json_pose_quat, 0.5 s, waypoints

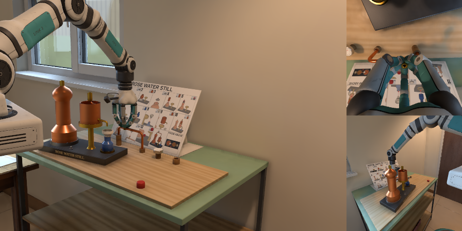R 644 302 116, 0 0 -100, 67 74 0, 11, tips 0 -13 147, 13 -4 147, 9 12 146, -8 11 147, -12 -4 147. Base. Camera -105 -936 492, 62 75 -23, 78 -63 3
{"arm": {"position": [0.644, 0.302, 0.116], "rotation": [0.000, -0.360, -0.933, 0.002], "gripper": 0.011, "thumb": [0.000, -0.013, 0.147], "index": [0.013, -0.004, 0.147], "middle": [0.009, 0.012, 0.146], "ring": [-0.008, 0.011, 0.147], "little": [-0.012, -0.004, 0.147]}, "base": [0.000, 0.000, 0.000]}

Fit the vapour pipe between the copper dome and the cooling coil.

{"arm": {"position": [0.642, 0.303, 0.158], "rotation": [0.000, -0.358, -0.934, 0.002], "gripper": 0.000, "thumb": [0.000, -0.004, 0.142], "index": [0.003, -0.001, 0.141], "middle": [0.003, 0.004, 0.140], "ring": [0.000, 0.001, 0.141], "little": [-0.003, -0.001, 0.141]}}
